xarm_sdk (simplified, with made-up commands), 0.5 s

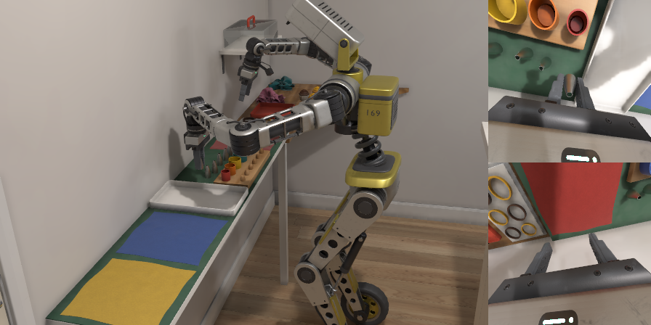R 504 -189 182, 26 2 -96, -10 100 0, 71. L 484 285 78, 0 0 -100, -9 100 0, 23. Base. Camera -356 1864 856, 36 -84 -40, -93 -37 -4
right.set_servo_cartesian([504.2, -189.3, 182.2, -179.9, 15.4, -174.5])
right.set_gripper_position(552)
left.set_servo_cartesian([483.6, 285.5, 77.5, -179.8, 0.1, -174.6])
left.set_gripper_position(180)
base.move(0.0, 0.0, 0.0)

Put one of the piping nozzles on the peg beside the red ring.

right.set_servo_cartesian([504.1, -189.2, 182.4, -179.8, 15.3, -174.5])
left.set_servo_cartesian([393.7, 268.3, 88.1, -179.8, -0.1, -174.5])
left.set_gripper_position(153)
